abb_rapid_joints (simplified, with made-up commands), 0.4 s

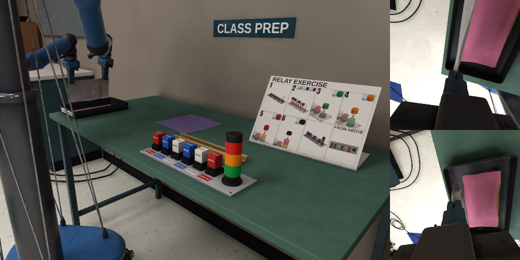R joints -16 36 64 7 -90 57, 653 -25 181, 14 16 -98, -63 -74 -21, 3. L joints -21 11 103 -12 -110 -24, 495 107 181, 13 16 -98, -63 -75 -20, 2. Torso joints 830. Base. Camera -1053 -748 436, 94 10 -31, 10 -99 1
T_ROB_R: MoveAbsJ [-15.8,36.1,63.6,6.7,-89.5,56.8], v10, fine, tool0;
T_ROB_R: g_MoveTo 2.5;
T_ROB_L: MoveAbsJ [-20.6,11.0,102.8,-11.9,-109.5,-24.1], v10, fine, tool0;
T_ROB_L: g_MoveTo 2.5;
Set_torso [830.2];
Set_base [0.0,0.0,0.0];

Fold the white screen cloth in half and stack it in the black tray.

T_ROB_R: MoveAbsJ [-15.9,36.2,63.5,6.7,-89.5,56.9], v10, fine, tool0;
T_ROB_R: g_MoveTo 3.3;
T_ROB_L: MoveAbsJ [-20.6,11.0,102.8,-12.0,-109.5,-24.1], v10, fine, tool0;
T_ROB_L: g_MoveTo 3.2;
